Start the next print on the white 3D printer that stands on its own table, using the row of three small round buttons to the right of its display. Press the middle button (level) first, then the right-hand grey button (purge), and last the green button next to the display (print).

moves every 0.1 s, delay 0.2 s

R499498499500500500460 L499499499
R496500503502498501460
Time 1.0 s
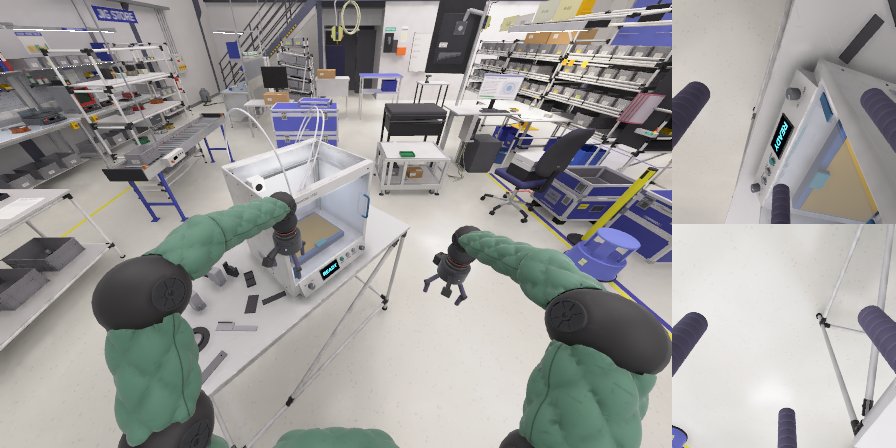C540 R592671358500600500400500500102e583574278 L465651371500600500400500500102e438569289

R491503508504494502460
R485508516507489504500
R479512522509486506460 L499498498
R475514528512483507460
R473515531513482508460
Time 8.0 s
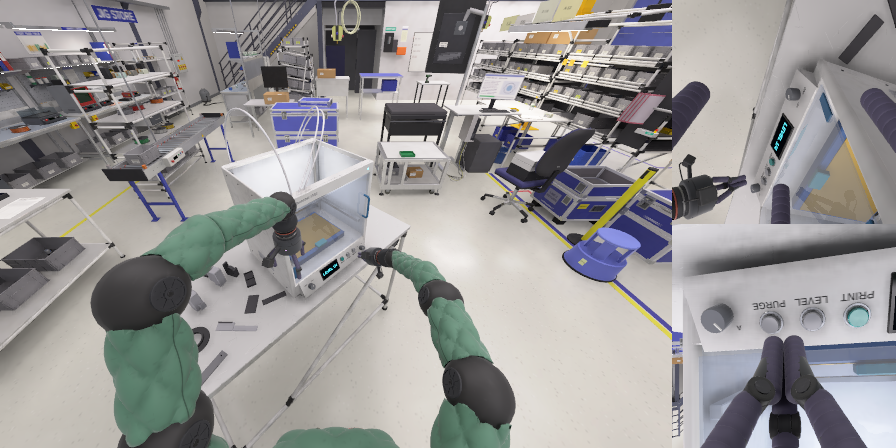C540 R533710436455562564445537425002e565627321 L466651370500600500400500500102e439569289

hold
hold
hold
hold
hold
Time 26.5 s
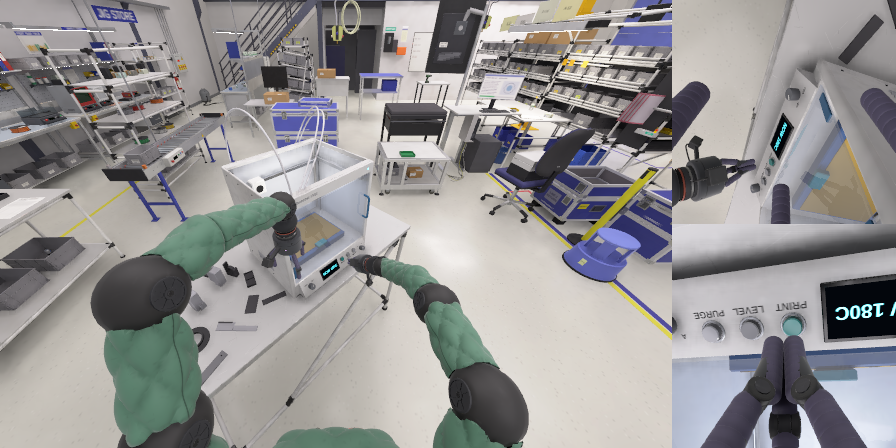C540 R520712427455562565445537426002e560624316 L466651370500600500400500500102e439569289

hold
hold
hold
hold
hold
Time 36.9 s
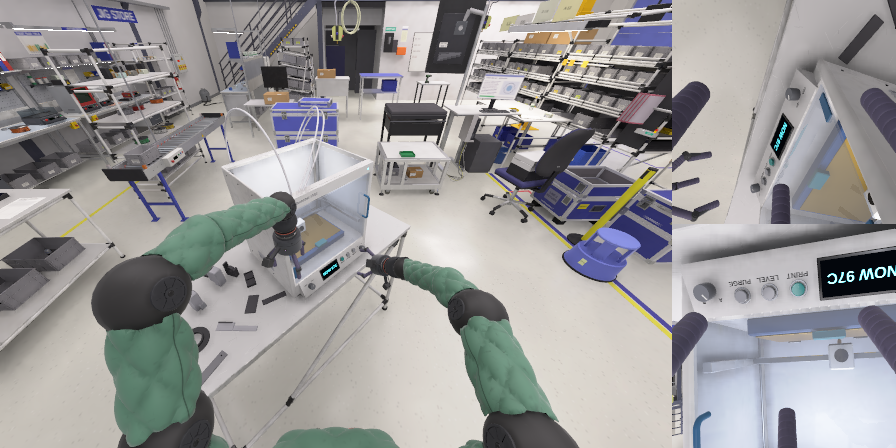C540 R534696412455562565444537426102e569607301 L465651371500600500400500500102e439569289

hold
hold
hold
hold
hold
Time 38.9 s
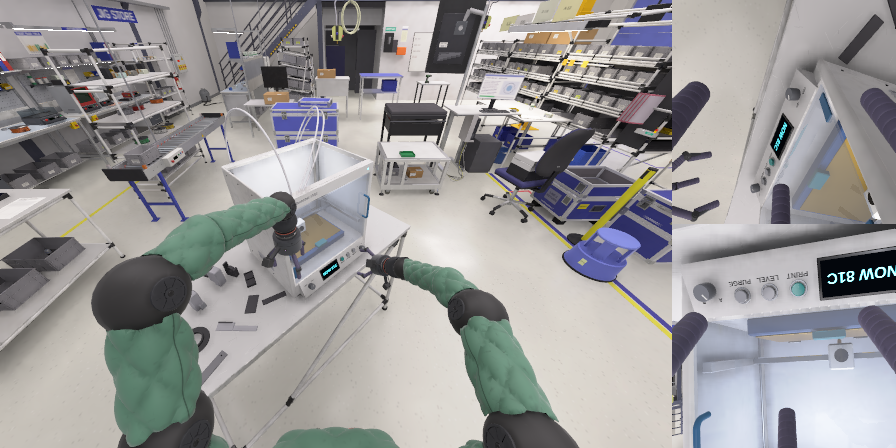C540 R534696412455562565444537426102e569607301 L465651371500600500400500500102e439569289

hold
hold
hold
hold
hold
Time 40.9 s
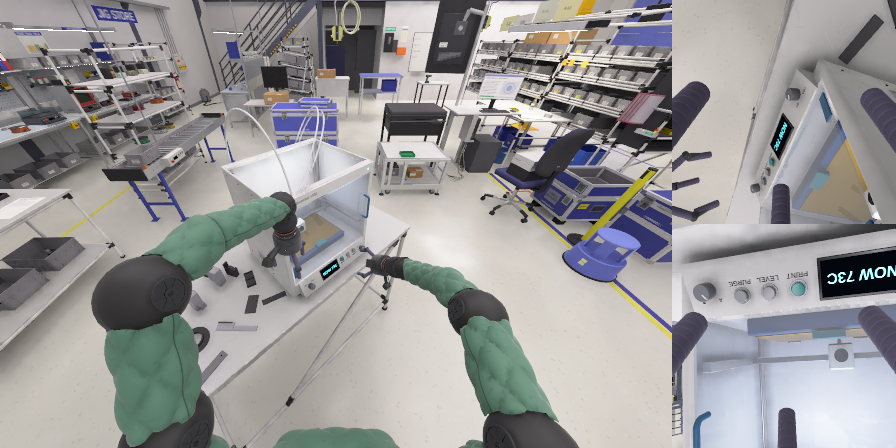C540 R534696412455562565444537426102e569607301 L465651371500600500400500500102e439569289

hold
hold
hold
hold
hold
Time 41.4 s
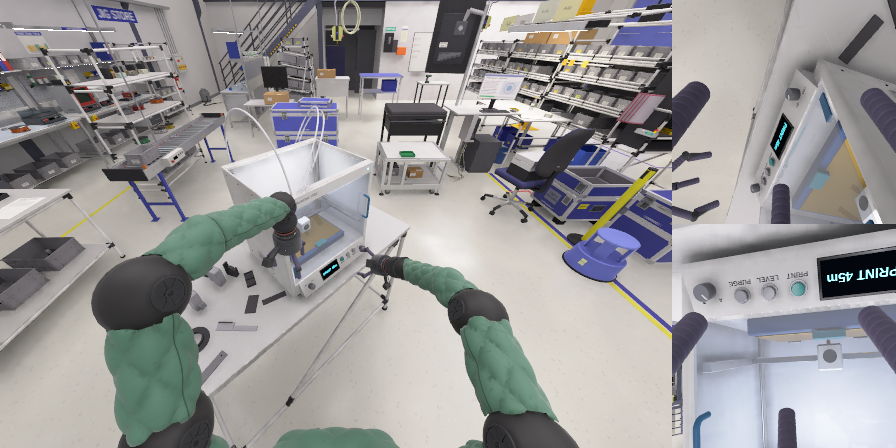C540 R534696412455562565444537426102e569607301 L465651371500600500400500500102e439569289

hold
hold
hold
hold
hold
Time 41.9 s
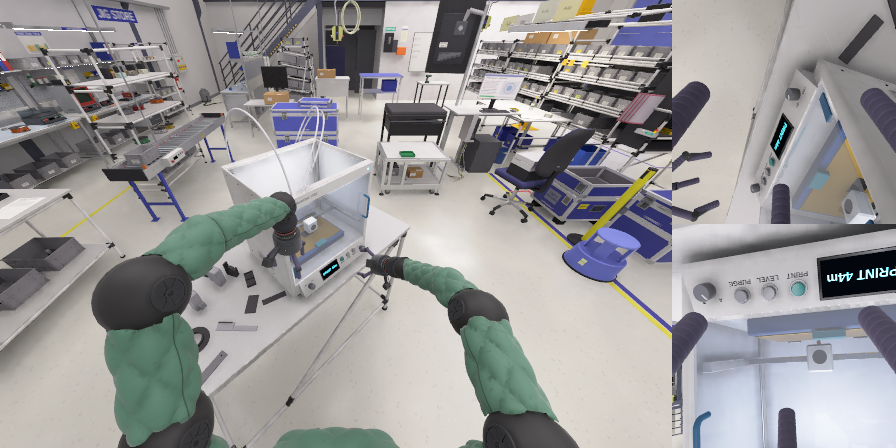C540 R534696412455562565444537426102e569607301 L465651371500600500400500500102e439569289

hold
hold
hold
hold
hold
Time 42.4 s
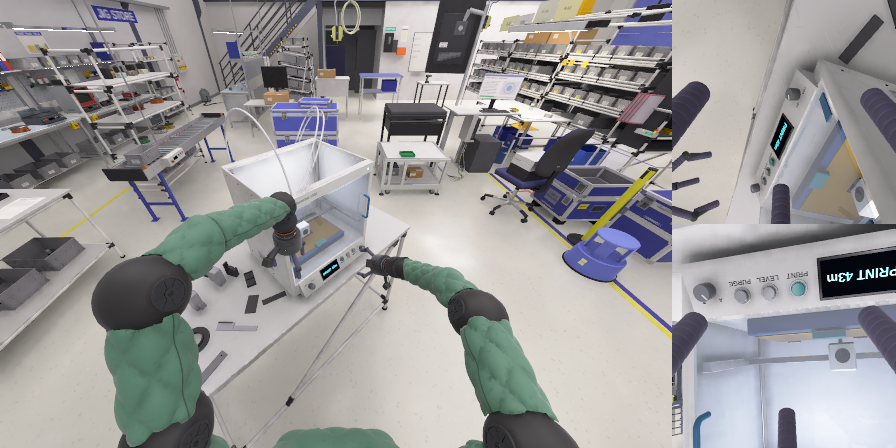C540 R534696412455562565444537426102e569607301 L465651371500600500400500500102e439569289

hold
hold
hold
hold
hold
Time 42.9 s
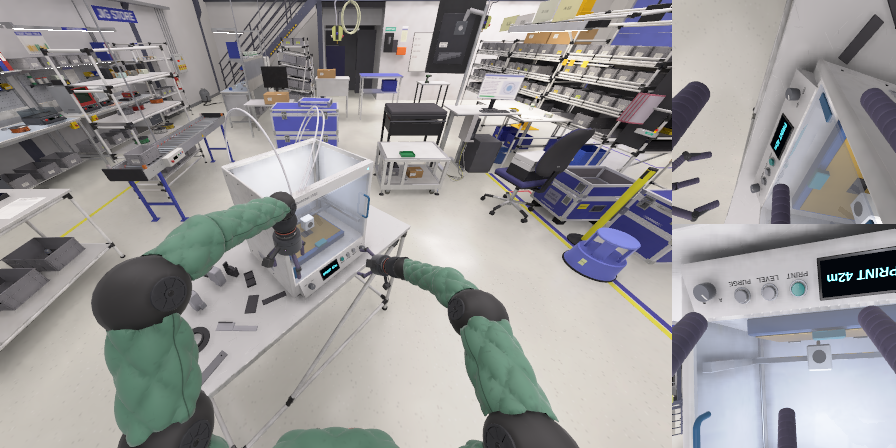C540 R534696412455562565444537426102e569607301 L465651371500600500400500500102e439569289

hold
hold
hold
hold
hold
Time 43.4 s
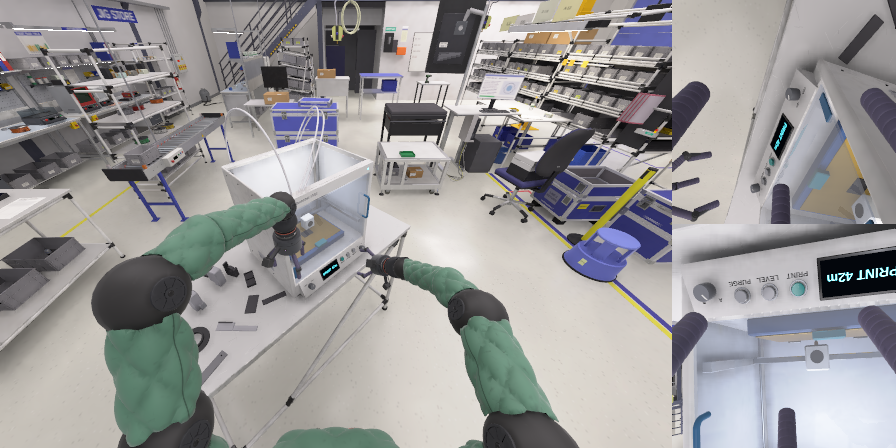C540 R534696412455562565444537426102e569607301 L465651371500600500400500500102e439569289

done
